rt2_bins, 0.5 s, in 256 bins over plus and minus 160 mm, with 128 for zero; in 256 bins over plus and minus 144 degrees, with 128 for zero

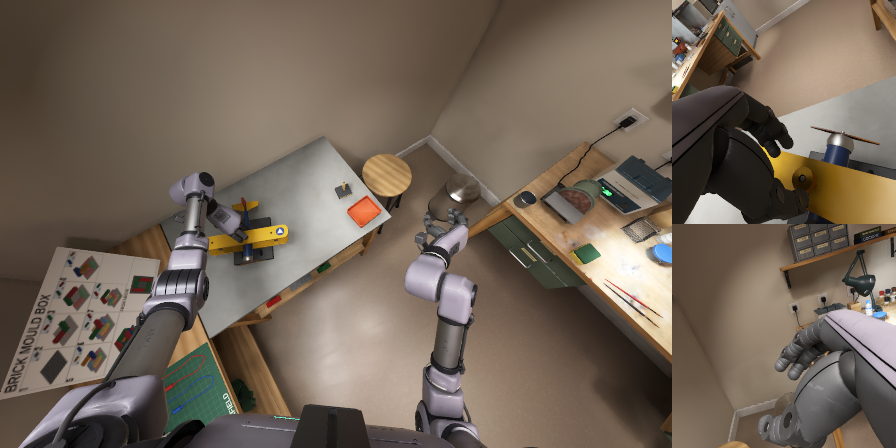R 485 -262 412, 83 7 -56, 22 -96 20, 46, tips 15 16 124, 23 77 126, 5 78 125, -14 78 122, -34 78 109. L 451 397 194, 0 0 -100, 49 87 0, 42, tips 15 -18 124, 23 -75 125, 5 -76 125, -11 -40 66, -27 -37 59. Base. Camera 216 5 984, 36 3 -93, 8 -100 0

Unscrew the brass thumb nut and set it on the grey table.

0 128 128 128 128 128 128 132 128 128 128 128 128 128 128 128 128 128 128 128 128 128 128 128 128 107 128 128 125 143 128 128 128 128 128 128 128 128 128 128 128 128 128 128 128 128 128 128
